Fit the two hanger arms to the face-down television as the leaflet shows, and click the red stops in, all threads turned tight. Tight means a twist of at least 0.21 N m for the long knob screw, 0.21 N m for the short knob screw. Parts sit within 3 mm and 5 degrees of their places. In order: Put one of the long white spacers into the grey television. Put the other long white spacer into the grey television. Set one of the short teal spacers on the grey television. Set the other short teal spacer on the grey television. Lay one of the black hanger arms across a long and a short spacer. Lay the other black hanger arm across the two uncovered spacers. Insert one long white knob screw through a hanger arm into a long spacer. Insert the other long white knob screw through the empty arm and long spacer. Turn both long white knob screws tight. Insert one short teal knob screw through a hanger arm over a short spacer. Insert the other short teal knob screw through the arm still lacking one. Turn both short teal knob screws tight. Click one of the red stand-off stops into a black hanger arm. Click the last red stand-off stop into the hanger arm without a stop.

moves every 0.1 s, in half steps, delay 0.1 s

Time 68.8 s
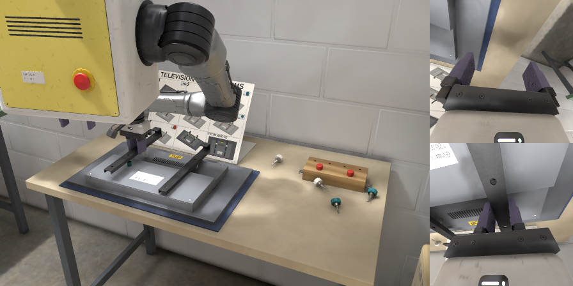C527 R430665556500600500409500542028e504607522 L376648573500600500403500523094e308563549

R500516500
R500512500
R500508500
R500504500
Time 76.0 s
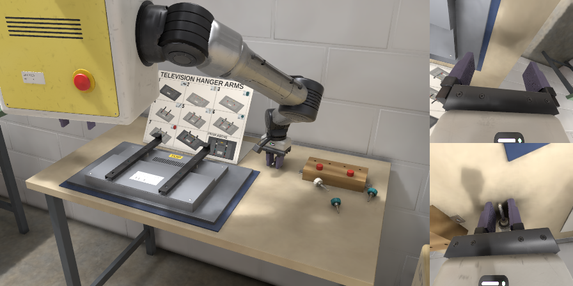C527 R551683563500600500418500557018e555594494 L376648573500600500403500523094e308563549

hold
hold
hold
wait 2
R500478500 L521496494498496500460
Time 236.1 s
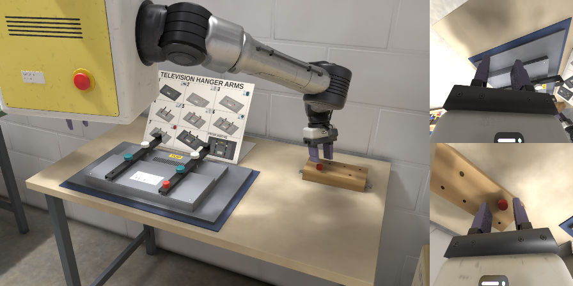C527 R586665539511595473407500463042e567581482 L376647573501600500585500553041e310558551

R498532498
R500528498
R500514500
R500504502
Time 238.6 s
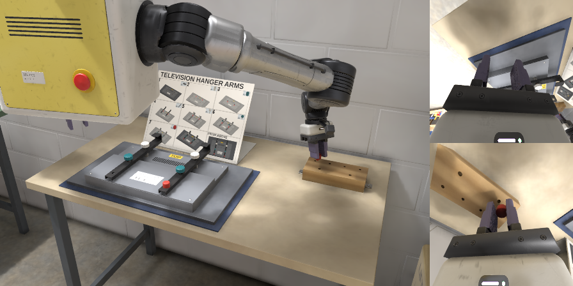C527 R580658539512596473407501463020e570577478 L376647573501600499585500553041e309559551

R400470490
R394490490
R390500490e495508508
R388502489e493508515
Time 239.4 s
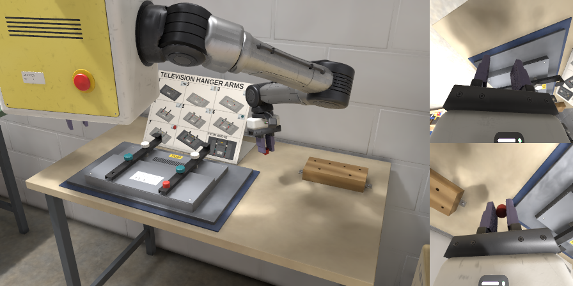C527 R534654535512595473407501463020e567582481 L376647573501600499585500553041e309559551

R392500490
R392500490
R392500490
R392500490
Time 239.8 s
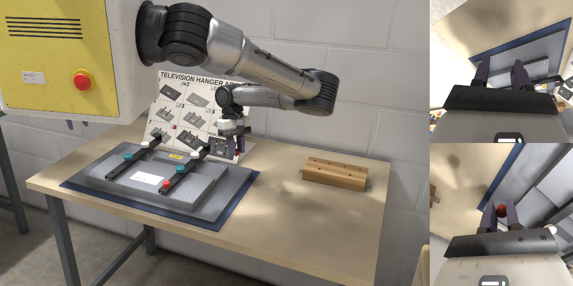C527 R510654533512595473407501463020e560590489 L376647573501600500585500553041e309559551

R392502490
R394502490e446534546
R394500490
R392498492
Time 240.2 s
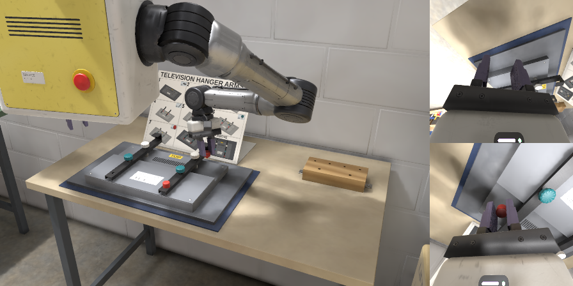C527 R486654531512595473407501463020e548598499 L376647573501600500585500553041e310558551

R392500490
R392500490
R392500490500500502500e424522548
R394500490e423506556
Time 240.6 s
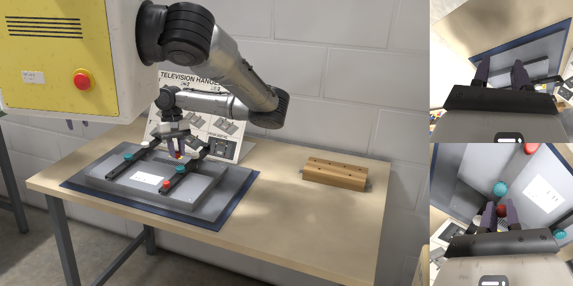C527 R462654529511595472407500463020e532605509 L376648573500600499585500553041e310559551

R394500490
R392500490e410508543
R393500488e408500545
R394500492500500500500e405504535
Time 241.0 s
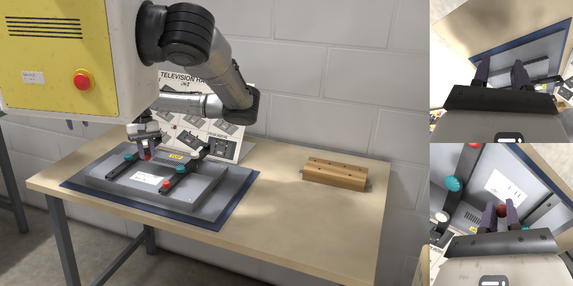C527 R438654527511595472407500463020e512606520 L376648573500600499585500553041e310559551

R396506492e402512519
R403512488
R431520491
R460524497
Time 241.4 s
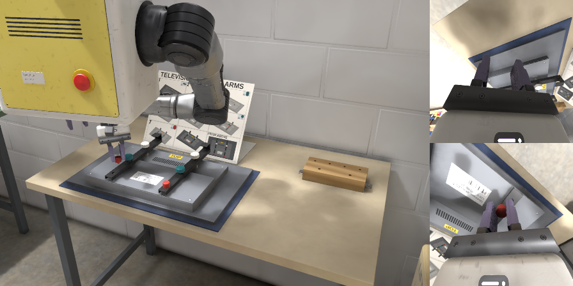C527 R418657525512595472407501463020e493609522 L376647573500600500585500553041e309559551

R484516499
hold
hold
hold
hold
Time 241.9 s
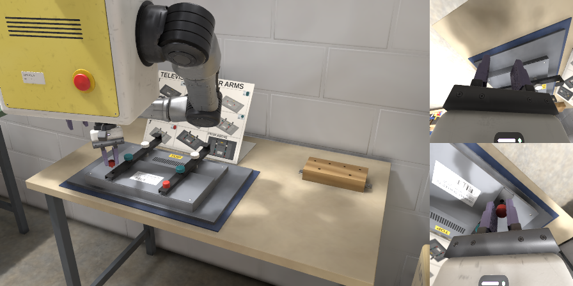C527 R416659525511595472407500463020e491610522 L376647573501600500585500553041e309559551

R502510494
R505520488
R505522490
R502518496
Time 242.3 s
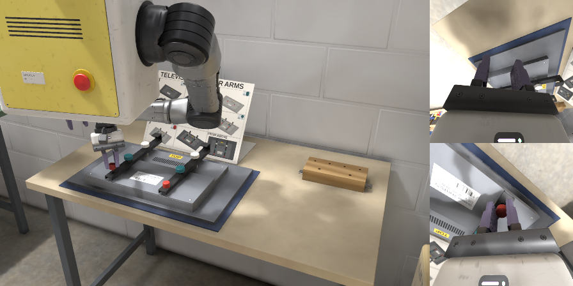C527 R417662523511595472407500463020e491611520 L376648573501600499585500553041e309559551

R500514500
R500510500
R500506500
hold
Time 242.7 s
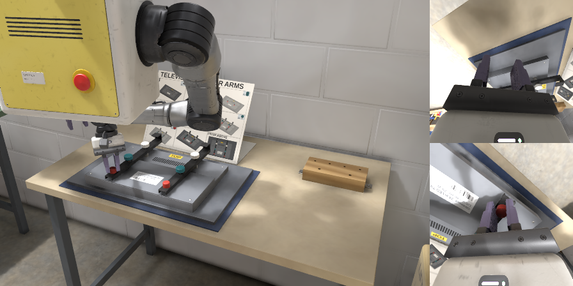C527 R417665523511595472407500463020e491612520 L376647573501600500585500553041e309559551

hold
R500506500
R500510500
R500514500
R502518500
R500522502
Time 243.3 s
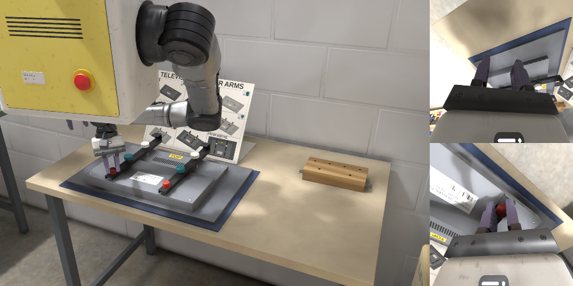C527 R417665523511595472407500463020e491612519 L376648573501600499585500553041e310559551

R500524500
R502524500502500500500
R502522500
R502516500
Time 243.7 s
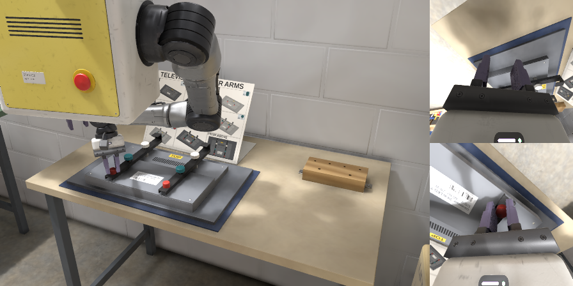C527 R416665523511595472407500463020e491612519 L376648573501600500585500553041e310559551

R502508500
R502502500
R500496500
hold
hold
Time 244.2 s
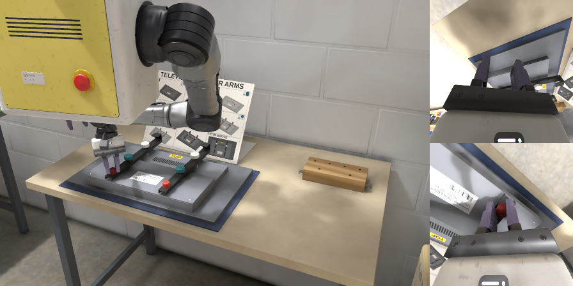C527 R417665523511595472407500463020e491612519 L376647573501600500585500553041e309559551

hold
R500500500
hold
hold
hold
R500500500500500500516
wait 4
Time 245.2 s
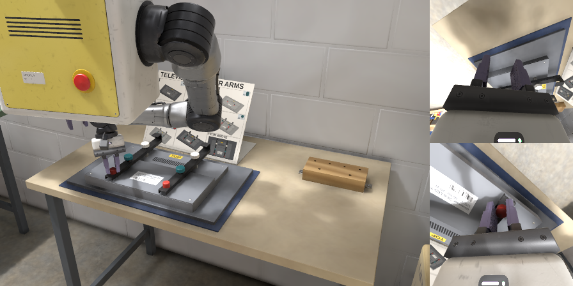C527 R416665523511595472407500463026e491612519 L376647573501600500585500553041e309559551

hold
hold
hold
R502480500500500500514
R502458500
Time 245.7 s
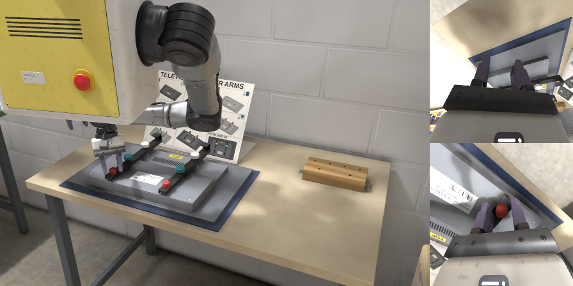C527 R416665523511595472407500463036e491612519 L376647573501600500585500553041e309559551

R506436500
R514424499502500502500e525460538
R537428493508500503500e549454536
R561440491512500503500e570454527
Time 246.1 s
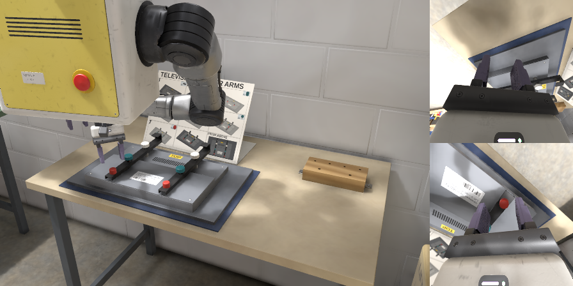C527 R419650523510596474407500463050e497605526 L376648573501600499585500553041e309559551

R575458484512500505500e583454518
R575474484512500505500e584466502
R561484489510500505500
R539492493508500503500
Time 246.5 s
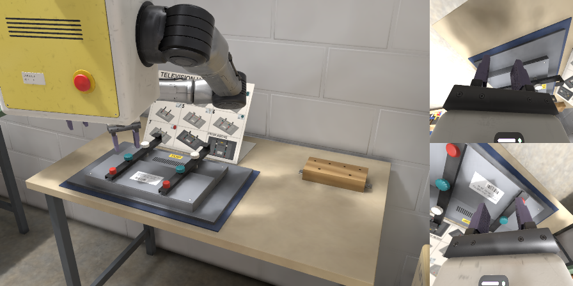C527 R435642520507598484407500463050e515598526 L376647573501600500585500553041e309559551

R518496495
R506498498500500500500
R500500500
hold
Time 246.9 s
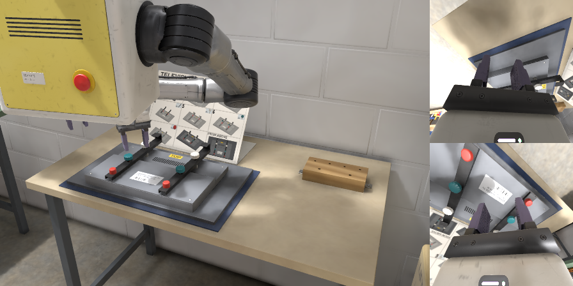C527 R438641519506599486407500463050e517597526 L376647573501600500585500553041e309559551

hold
hold
hold
hold
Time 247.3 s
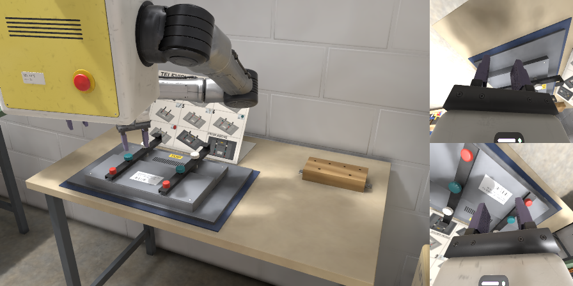C527 R438641519506599486407500463050e517597526 L376647573501600500585500553041e309559551

hold
hold
hold
hold
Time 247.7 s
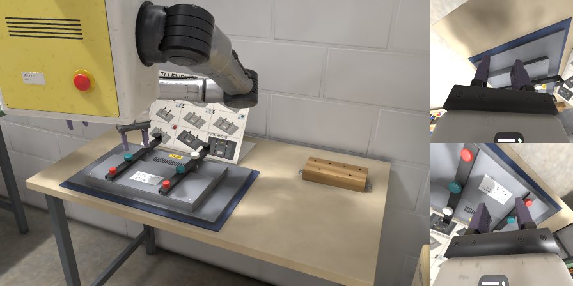C527 R438641519506599486407500463050e517597526 L376647573501600500585500553041e309559551

done
